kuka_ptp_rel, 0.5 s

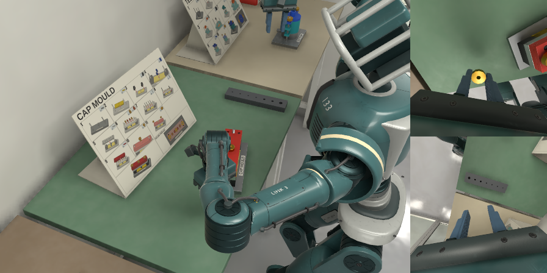R joints 146 70 -123 104 -68 106 90, 380 -380 303, 0 0 -100, 85 53 0, 39. L joints 104 60 -112 129 89 -79 39, 348 230 87, 0 3 -100, -47 -88 -2, 29. Torso joints 400. Base. Camera 61 967 1046, 29 -68 -68, -92 -40 1

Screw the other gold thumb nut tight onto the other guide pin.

R: PTP_REL {A1 1.94, A2 -0.47, A3 -2.48, A4 -0.05, A5 0.55, A6 -0.76, A7 -0.36}
L: PTP_REL {A1 2.08, A2 -21.81, A3 5.42, A4 -8.76, A5 9.28, A6 0.48, A7 45.79}
L: GRIP(0.0)
